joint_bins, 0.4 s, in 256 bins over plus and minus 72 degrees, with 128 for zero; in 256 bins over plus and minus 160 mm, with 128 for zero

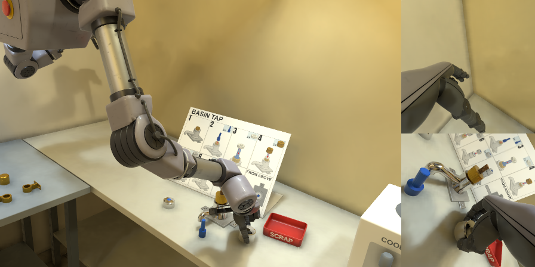R joints -14 32 78 63 -31 -71, 359 -478 23, 19 -24 -95, 79 61 0, 40, tips 15 14 124, 22 69 126, 5 70 125, -12 43 56, -28 40 50. L joints 10 33 118 5 -84 76, 536 447 427, 46 -18 -87, -52 -85 -10, 96, tips 15 12 123, 26 -105 124, 5 -106 125, -16 -106 122, -40 -102 103. Torso joints 617. Base. Camera -436 -921 671, 72 59 -36, 66 -75 8

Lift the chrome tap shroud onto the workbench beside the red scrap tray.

129 128 127 129 128 127 120 126 109 131 129 139 130 128 139 131 128 128 128 128 128 128 128 128 128 128 128 128 255 128 128 128 128 128 128 128 128 128 128 128 128 128 128 128 128 128 128 128
